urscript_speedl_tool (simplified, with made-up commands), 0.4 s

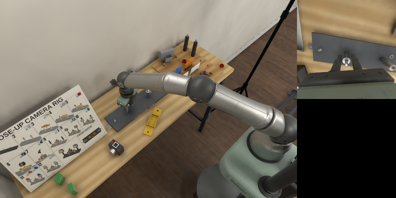R -99 1009 663, 0 100 0, 54 0 84, 31. Base. Camera 1060, 1 82 58, 100 -1 0

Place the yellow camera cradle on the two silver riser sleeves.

speedl(in_tool([-0.005, 0.001, -0.098, 0.00, 0.00, 0.04]), a=5)
rq_move(184)
set_base([0.000, 0.000, 0.000])
